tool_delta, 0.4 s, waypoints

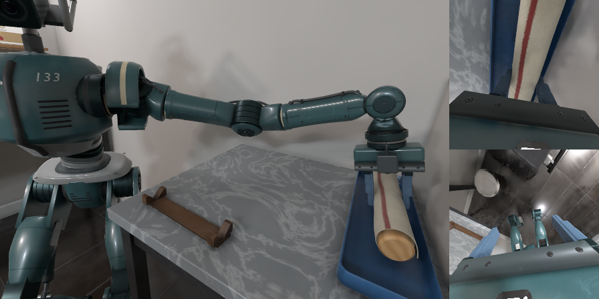R -443 6 193, 0 100 0, -98 0 -20, 110. L 357 244 397, 21 97 -14, 80 -25 -54, 48. Base. Camera 294, 1 33 94, 100 -3 0

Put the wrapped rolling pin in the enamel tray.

R499501500500500500500 L498496508500500500490 B500500500
